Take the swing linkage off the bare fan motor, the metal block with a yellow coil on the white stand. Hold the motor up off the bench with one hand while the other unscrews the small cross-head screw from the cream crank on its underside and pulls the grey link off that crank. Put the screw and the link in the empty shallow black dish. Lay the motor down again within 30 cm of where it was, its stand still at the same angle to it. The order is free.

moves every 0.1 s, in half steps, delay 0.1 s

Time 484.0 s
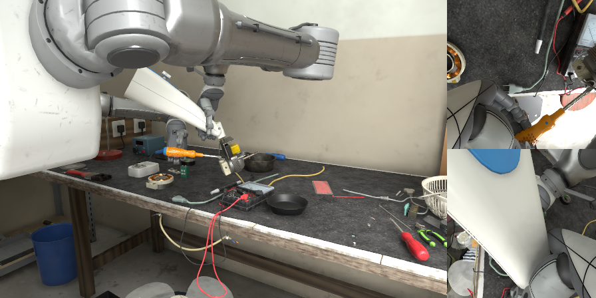C513 R487542492511588454465547581009t517539631i525567634m507561631r490574630e541488422 L465556500507512401507401488018t515469633i525436635m506433634r489435631e382516515

Rt492527488 Lt493463484
Rt492527488 Lt493463484
R499490499503500497500t492527488 Lt493463483
Rt492527488 Lt493463483
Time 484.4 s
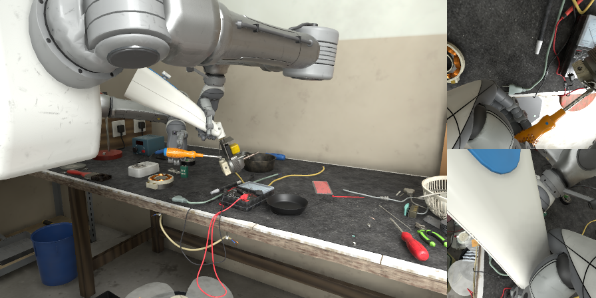C513 R487542492511588454465547581009t517539631i525567634m507561631r490574630e541488422 L465557500508512401507401488018t515469633i525436635m506433634r489434631e381517515

Rt492527488 Lt493463484
Rt492527488 L499496496t493463484
Rt492527488 L497494494t493463484
Rt492527488 L497494494t493463484
Rt492527488 Lt493463484
Rt492527488 L499496496t493463483
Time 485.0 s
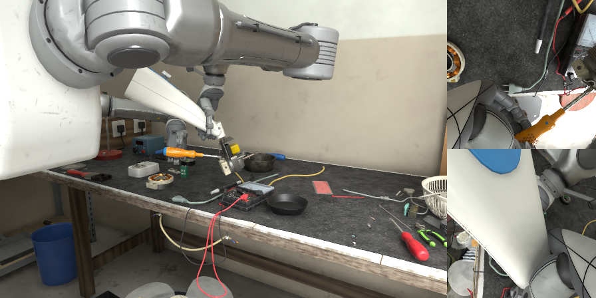C513 R487542492511588454465547581009t517539631i525567634m507561631r490574630e541488422 L465556500508512401507401488018t515469633i525436635m506433634r489434631e381517515

Rt492527488 L499496496t493463483
Rt492527488 Lt493463484
Rt492527488 Lt493463484
Rt492527488 Lt493463484
Rt492527488 Lt493463484
Rt492527488 Lt493463484
Rt492527488 Lt493463484
Rt492527488 L499500499t493463484
Rt492527488i499490497 Lt493463484
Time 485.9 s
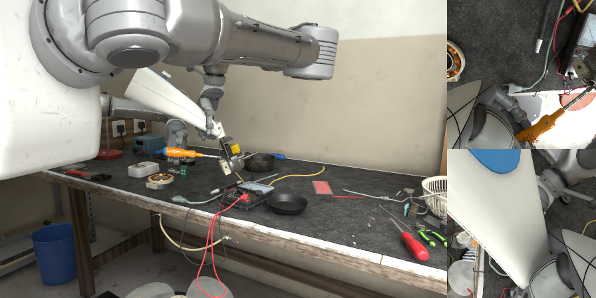C513 R487542492511588454465547581009t517539631i525567634m507561631r490574630e541488422 L465556500508512401507401488018t515469633i525436635m506433634r489435631e381517515

Rt492527488 L499500499t493463484
Rt492527488i499491498 L499500499t493463484
Rt492527488 Lt493463484
Rt492527488 Lt493463484
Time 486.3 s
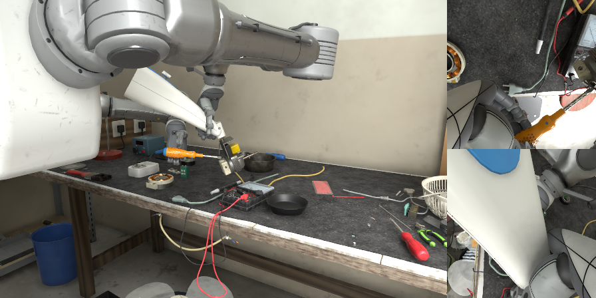C513 R487542492511588454465547581009t517539631i526566633m507561631r490574630e541488422 L465557500508512401507401488018t515469633i525436635m506433634r489434631e381517515

Rt492527488 Lt493463484
Rt492527488 L499496496500498500500t493463484
Rt492527488 L499498490497492500500t493463484
Rt492527488 L497500480493484498500t493463484
Rt492527488 L496502470490474498500t493463484
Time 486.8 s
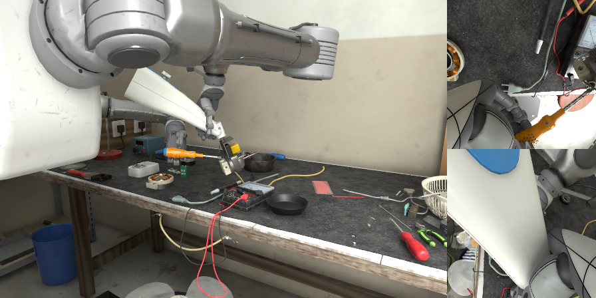C513 R487542492511588454465547581009t517539631i526567633m507561631r490574630e541488422 L465557499511511401507401490018t515469633i525436635m506433634r489435631e380517515

Rt492527488 L496502465487468498500t493463484
Rt492527488 L496502462486466497500t493463484
Rt492527488 L501500460486464497500t493462484
Rt492527488 L503500460486464497500t493462484
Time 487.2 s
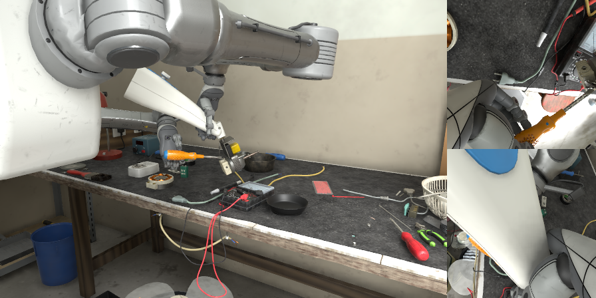C513 R487542492512588454465547581009t517539631i526567633m507561631r490574630e541488422 L465557494530504405506400498018t515469634i525436635m506433634r489435631e369524512

Rt492527488 L506498460485464496500t493462483r500503499
Rt492527488 L506498460485464496500t493462483m500514493
Rt492527488 L509496461485464496500t493461483
Rt492527488 L513496462485464496500t493461483
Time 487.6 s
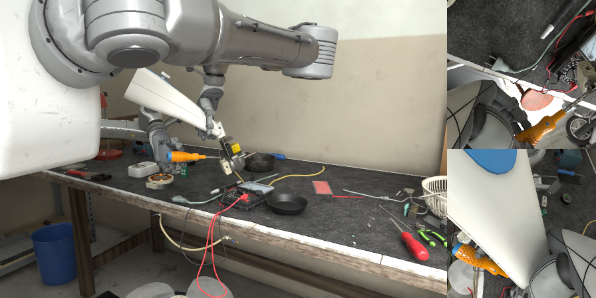C513 R487542492512588454464547581009t517539631i526567633m507561631r490573630e541488422 L468557486556493417502401510018t515469634i525437635m507433634r489435630e357532507

Rt492527488 L515494463485464496500t493461483
Rt492527488 L516494465486464497500t493461483
Rt492527488 L519494465486464497500t493461483
Rt492527488 L520492466485464496500t493461483
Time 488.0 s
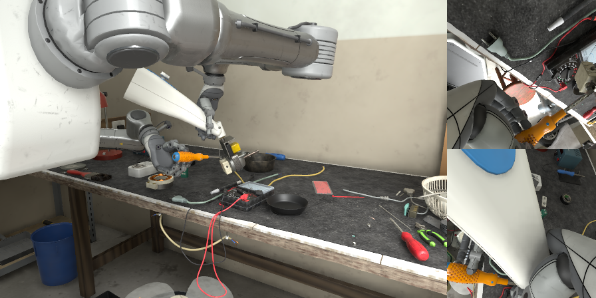C513 R487542492512588454464547581009t517539631i526567633m507561631r490573630e541488422 L472556480575484436496402520018t515469634i525437635m507433634r489435630e348539501

Rt492527488 L522490468485466496500t493461483e483524477
Rt492527488 L524490471485464496500t493461483e490520481
Rt492527488 L526490472486464497500t493461483r500502500
Rt492527488 L527490473486466494500t493461483
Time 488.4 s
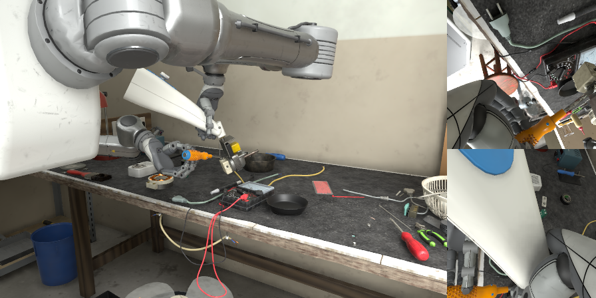C513 R487542492512588454464547581009t517540631i526567633m507561631r490573629e541488422 L477554475588476458487405528018t515469634i525437635m507433634r489435630e344543497

Rt492527488 L527488476487468496500t493461483
Rt492527488 L523490481489472497500t493461483r500503499
Rt492527488 L519490485489476497500t493461483
Rt492527488 L517492486492480497500t493461483
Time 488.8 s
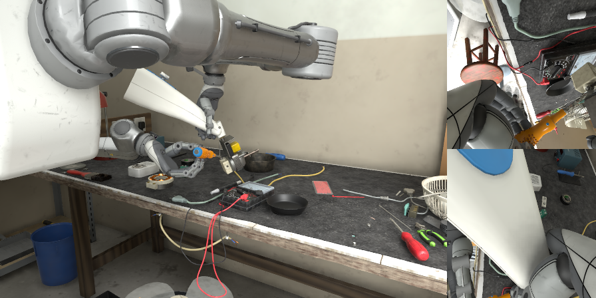C513 R487542492512588454464547581008t517540631i526567633m507561631r490573629e541488422 L483553472594471480478408532018t515469634i525437635m507433634r489435630e345544496

Rt492527488 L517490489493480498500t494461483
Rt492527488 L519490488493480498500t494461483r500502500
Rt492527488 L520488486492480497500t494461483
Rt492527488 L523488486489476497500t494461483
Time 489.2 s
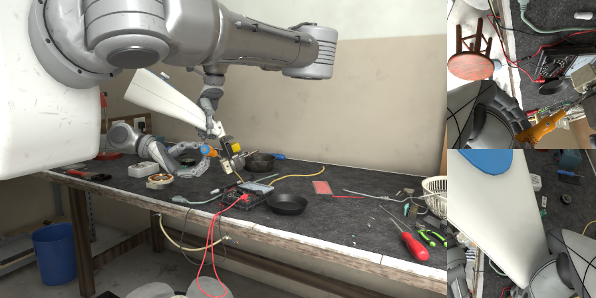C513 R487542492512588454464547581008t517540631i526567633m507561631r490573629e541488422 L486551471595469495472410533018t515469634i525437635m507433634r489435630e348545497

Rt492527488 L528486489489470497500t494461483
Rt492527488 L533484491486466497500t494461483m499514494r500503499
Rt492527488 L535484493486464497500t494461483
Rt492527488 L534484495486462497500t494461483
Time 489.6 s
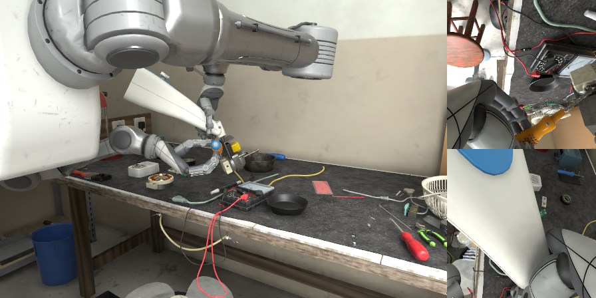C513 R487542492512588454464547581008t517540631i526567633m507561631r490573629e541488422 L491549470593467514464413534018t515469634i525437635m507433634r489435630e354562479

Rt492527488 L534484498486464497500t494461483
Rt492526488 L530486499487468496500t494461483r500502500e565544395
Rt492526488e500496500 L524488502489472497500t494461483e556528414
Rt492526489 L514492500493482498500t494461483e538516444
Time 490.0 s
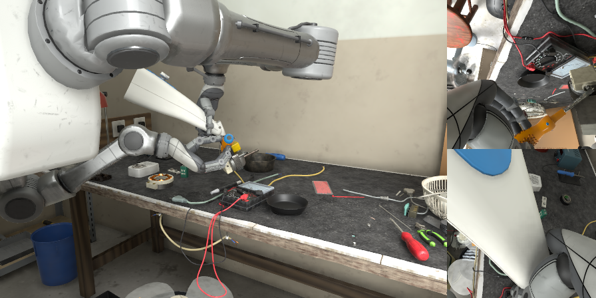C513 R487542492512588454464547581008t517540631i526567633m507561631r490573629e541488422 L499546472585468541453418532018t515469634i525437635m507433634r489435630e367575455

Rt492526489 Lt494461483r500503499e517506475
Rt492526489 L499498499t494461483
Rt492526488 Lt494461483
Rt492526488 Lt494461483
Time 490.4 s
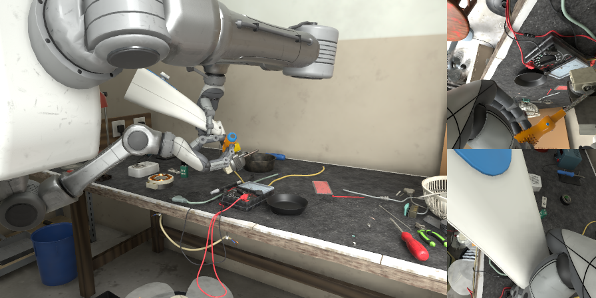C513 R487542492512588454464547581008t517540631i526567633m507561631r490573629e541488422 L500546472583469546452418532018t515469634i525437635m507433634r489435630e371577448

Rt492526489 L492500497503504500500t494461483
Rt492526489 L485502496506514500500t494461483r500502500
Rt492526489 L479504495508520500500t494461483
Rt492526488 L477502497508520500500t494461483
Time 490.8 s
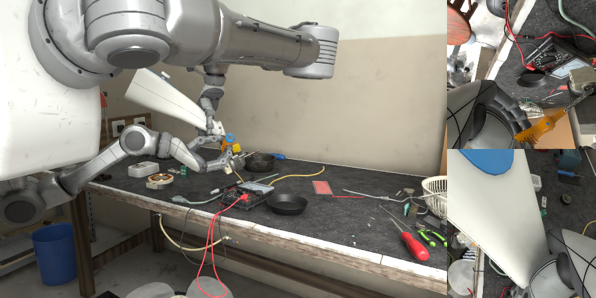C513 R488542492512588454464547581008t517540631i526567633m507561631r490573629e541488422 L499546471585468542453418532018t515469634i525437635m507433634r489435630e369576452

Rt492526488 L483496497506512500500t494462483m499514493r500504499
R499492499503502497500t492526488 L489490497t494462483
Rt492526489 L490490493503506500500t494462483
Rt492526489 L486492494504510501500t494462483
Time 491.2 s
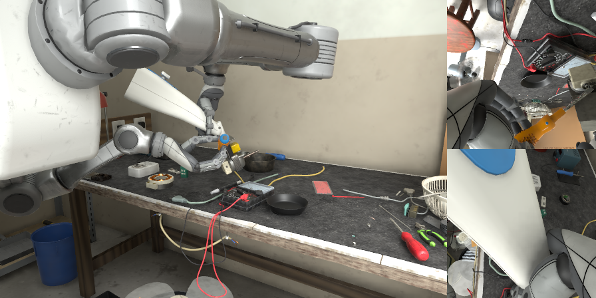C513 R487542492511588454465547581008t517540631i526567633m507561631r490573629e541488422 L495546471589467533457416533018t515469634i525436635m507433634r489434631e363573461

Rt492526488 L477498497508520503500t494462483e465458579
Rt492526488 L470506498513530502500t494462483e450434610
Rt492526488 L465510501514536503500t494462483e444410629
Rt492526488 L463512505514536503500t494462483
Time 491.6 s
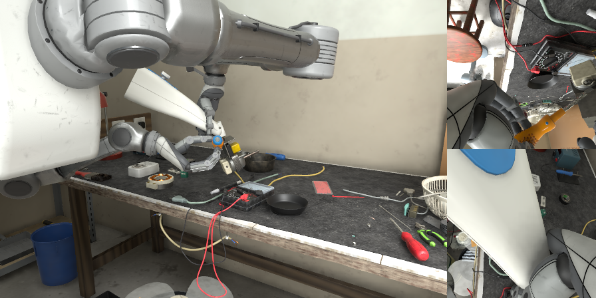C513 R487542492511588454465546581008t517540631i526567633m507561631r490573629e541488422 L491546470593467516464413534018t515469634i525436635m507433634r489434631e356566474

Rt492526488 L465510507514536503500t494462483
Rt492526488 L463508508514538503500t494462483
Rt492526488 L464508518515536504500t494462483
Rt492526488 L467512526517534503500t494462483
